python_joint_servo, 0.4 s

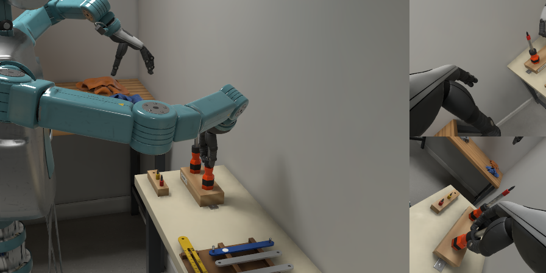R joints 85 28 -81 67 109 -67 -57, 558 -106 122, 0 -2 -100, 2 100 -2, 20, tips 14 30 124, 24 64 126, 6 66 125. L joints 126 67 -97 135 78 -82 69, 420 245 292, 0 0 -100, -100 0 0, 96, tips 15 12 123, 21 -106 124, 4 -106 125. Torso joints 320. Base. Camera 91 -1351 705, 32 88 -36, 94 -33 3
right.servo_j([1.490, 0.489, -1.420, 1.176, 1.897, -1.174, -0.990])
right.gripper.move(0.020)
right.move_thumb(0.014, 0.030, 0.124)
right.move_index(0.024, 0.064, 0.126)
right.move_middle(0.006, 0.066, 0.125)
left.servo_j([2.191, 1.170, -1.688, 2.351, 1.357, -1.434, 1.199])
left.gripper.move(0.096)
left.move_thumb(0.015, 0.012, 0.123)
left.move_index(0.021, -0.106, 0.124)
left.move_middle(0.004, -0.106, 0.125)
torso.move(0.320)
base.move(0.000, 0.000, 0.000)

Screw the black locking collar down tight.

right.servo_j([1.572, 0.647, -1.608, 1.593, 1.380, -0.833, 0.153])
right.gripper.move(0.004)
right.move_thumb(0.016, 0.042, 0.121)
right.move_index(0.023, 0.056, 0.124)
right.move_middle(0.006, 0.059, 0.123)
left.servo_j([2.190, 1.170, -1.689, 2.350, 1.355, -1.434, 1.199])
